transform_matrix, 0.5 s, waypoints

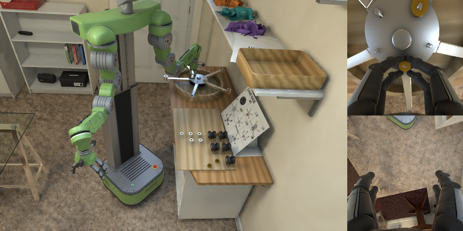R 325 -511 975, 0 0 -100, 86 52 0, 126, tips 18 -74 147, 18 74 147, -18 74 147, -18 -74 147. L 19 671 877, 0 0 -100, 62 -79 0, 6, tips 19 11 146, 18 -11 147, -18 -11 147, -18 12 146. Base. Camera 1054 -813 1978, -48 59 -65, 74 67 7
right matrix: -0.517 0.856 -0.001 0.325 0.856 0.517 0.000 -0.511 0.000 -0.001 -1.000 0.975; gripper: 0.126; thumb: 0.018 -0.074 0.147; index: 0.018 0.074 0.147; middle: -0.018 0.074 0.147; ring: -0.018 -0.074 0.147
left matrix: 0.785 0.619 0.005 0.019 0.619 -0.785 0.000 0.671 0.003 0.003 -1.000 0.877; gripper: 0.006; thumb: 0.019 0.011 0.146; index: 0.018 -0.011 0.147; middle: -0.018 -0.011 0.147; ring: -0.018 0.012 0.146
base: 0.000 0.000 0.000

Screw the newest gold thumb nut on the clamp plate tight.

right matrix: -0.516 0.857 -0.001 0.326 0.857 0.516 -0.003 -0.511 -0.002 -0.002 -1.000 0.975
left matrix: 0.719 0.695 0.004 0.019 0.695 -0.719 -0.001 0.671 0.002 0.003 -1.000 0.874; gripper: 0.000; thumb: 0.019 0.002 0.144; index: 0.018 0.001 0.142; middle: -0.018 0.002 0.142; ring: -0.018 0.000 0.143
